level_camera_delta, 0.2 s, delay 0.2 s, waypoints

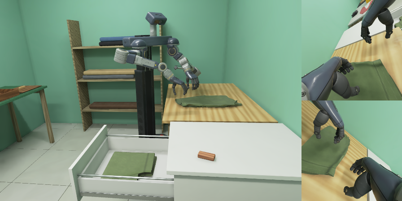R 203 414 1466, 7 100 -1, 99 -7 -14, 52, tips 15 13 125, 21 80 125, 4 80 125, -12 81 122, -28 82 109. L 315 413 1609, 3 100 -7, -43 7 90, 52, tips 15 -13 124, 21 -80 125, 4 -81 125, -13 -81 122, -28 -83 109. Base. Camera 747, -1 30 95, 100 4 0

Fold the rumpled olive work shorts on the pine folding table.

R501500501501501500501t500499500i500500500m500499500r500500500l500500500 L502500501500500500499t500500500i500500500m500500500r500500500l500500500 B497489515
